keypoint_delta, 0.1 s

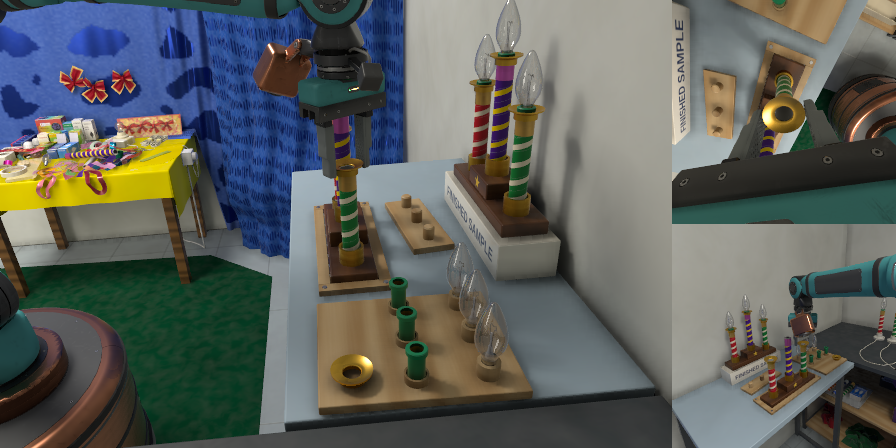R -1 250 685, -1 100 0, -81 0 -59, 48. Camera 430, -3 45 89, 100 6 0

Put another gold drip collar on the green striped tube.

R500501500496501497504501502
